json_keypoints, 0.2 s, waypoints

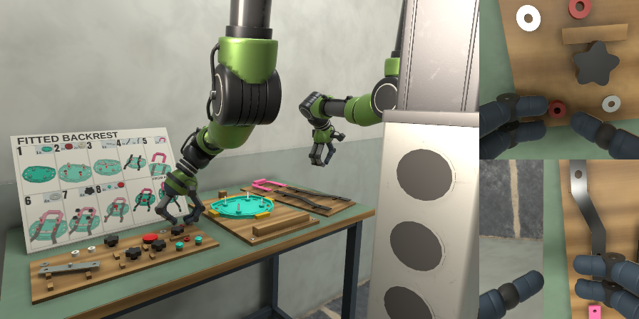R 448 -381 116, 1 -5 -100, -14 99 -5, 24, tips 0 -21 129, 12 20 131, -12 20 131. L 460 189 18, 1 5 -100, 16 99 5, 18, tips 0 18 129, 12 -17 131, -12 -18 130. Base. Camera -286 511 355, 81 -56 -19, -57 -82 0
{"right": {"points": [447.1, -374.1, 235.6, 450.9, -402.4, 117.0, 444.8, -358.7, 114.6], "thumb": [0.0, -21.3, 129.4], "index": [11.5, 19.9, 130.7], "middle": [-11.5, 19.9, 130.7]}, "left": {"points": [459.1, 183.0, 138.0, 463.0, 208.1, 19.2, 456.8, 170.4, 17.2], "thumb": [0.0, 18.0, 128.9], "index": [11.5, -17.4, 130.6], "middle": [-11.5, -17.5, 130.0]}, "base": [0.0, 0.0, 0.000]}

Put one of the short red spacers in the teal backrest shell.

{"right": {"points": [447.0, -374.1, 235.7, 450.9, -402.3, 117.0, 444.8, -358.8, 114.6], "thumb": [0.0, -21.4, 129.1], "index": [11.5, 20.3, 130.9], "middle": [-11.5, 20.3, 130.9]}, "left": {"points": [458.6, 182.9, 130.5, 462.4, 207.3, 11.6, 456.4, 170.9, 9.7], "thumb": [0.0, 18.0, 129.9], "index": [11.5, -16.4, 130.4], "middle": [-11.5, -16.5, 131.0]}, "base": [0.0, 0.1, 0.000]}
